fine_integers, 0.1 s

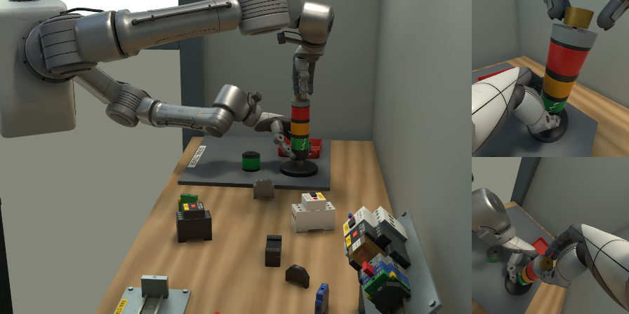R 730 -74 232, 0 -1 -100, 38 92 -1, 34, tips 14 26 134, 25 76 135, 6 76 135, -11 76 131. L 727 -72 67, 23 -66 -72, -94 -33 0, 41, tips 14 -23 134, 25 -79 135, 7 -81 135, -11 -74 131. Base. Camera -207 -1614 656, 41 85 -32, 90 -44 -1
72965,-7367,23159,6085,30794,-166,3364,1449,2579,13419,2521,7560,13545,635,7566,13498,-1107,7613,13148,72693,-7211,6698,20961,-14819,8526,4082,1411,-2325,13372,2526,-7903,13532,665,-8149,13524,-1103,-7377,13129,0,0,0

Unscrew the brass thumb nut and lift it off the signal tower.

72947,-7291,23168,10951,29409,-46,3377,1420,2558,13419,2449,7605,13543,634,7562,13494,-1103,7598,13146,72655,-7219,6072,20999,-14811,8478,2618,1911,-6225,11972,2235,-5245,12732,654,-6617,13111,-1106,-7423,13132,-1,-10,-5
